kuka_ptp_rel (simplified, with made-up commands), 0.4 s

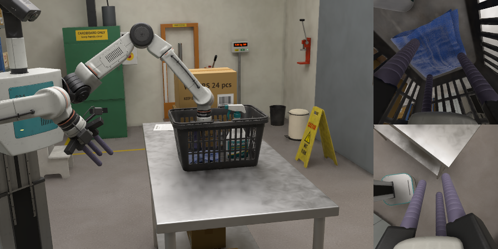R joints 95 54 93 113 88 72 -93, 575 -58 255, 12 58 -80, 74 49 47, 40. L joints 145 38 -27 93 -5 -45 10, 487 634 72, 0 0 -100, 49 -87 0, 90. Torso joints 830. Camera 1529 -862 668, -59 77 -25, 80 60 -3

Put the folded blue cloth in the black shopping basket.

R: PTP_REL {A1 0.00, A2 -0.16, A3 -0.03, A4 -0.16, A5 -0.01, A6 0.02, A7 -0.01}
L: PTP_REL {A1 5.92, A2 -2.98, A3 -2.42, A4 0.75, A5 2.49, A6 -5.93, A7 1.18}
